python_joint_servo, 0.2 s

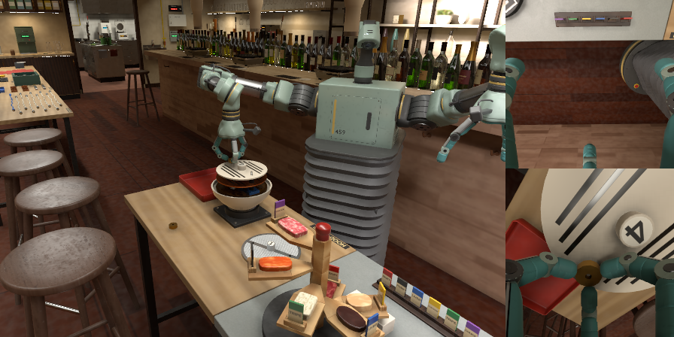R joints 130 72 -123 129 -111 106 -143, 348 -353 960, 0 0 -100, 95 -30 0, 27, tips 0 -23 132, 19 10 132, -18 10 132. L joints 126 44 -108 70 -119 135 -115, 527 363 1141, 0 0 -100, 0 -100 0, 142, tips 0 82 147, 71 -41 147, -71 -41 147. Torso joints 306. Base. Camera 1375 259 1411, -82 -43 -37, -46 89 0
right.servo_j([2.269, 1.264, -2.143, 2.254, -1.942, 1.846, -2.491])
right.gripper.move(0.027)
right.move_thumb(0.000, -0.023, 0.132)
right.move_index(0.019, 0.010, 0.132)
right.move_middle(-0.018, 0.010, 0.132)
left.servo_j([2.207, 0.772, -1.880, 1.230, -2.077, 2.358, -2.009])
left.gripper.move(0.142)
left.move_thumb(0.000, 0.082, 0.147)
left.move_index(0.071, -0.041, 0.147)
left.move_middle(-0.071, -0.041, 0.147)
torso.move(0.306)
base.move(0.000, 0.000, 0.000)

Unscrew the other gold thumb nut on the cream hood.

right.servo_j([2.250, 1.272, -2.115, 2.254, -1.952, 1.866, -1.838])
right.gripper.move(0.032)
right.move_thumb(0.000, -0.024, 0.132)
right.move_index(0.021, 0.011, 0.131)
right.move_middle(-0.021, 0.012, 0.132)
